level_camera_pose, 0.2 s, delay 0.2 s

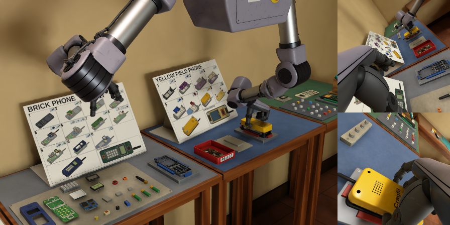R 364 722 1678, 2 100 -3, 86 0 51, 35, tips 16 12 114, 24 80 115, 5 45 63, -12 43 56, -28 41 51. L -223 474 1300, 14 98 11, -64 17 -75, 96, tips 15 12 123, 26 -105 124, 5 -106 125, -16 -106 122, -40 -102 103. Base. Camera 767, -1 36 93, 100 3 0
R591681669502600497586500551035t500500500i500500500m500500500r500500500l500500500 L444618575514598511436517425096t500500500i500500500m500500500r500500500l500500500 B500500500

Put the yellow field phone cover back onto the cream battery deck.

R591683669501600497586501551020t501508499i499492498
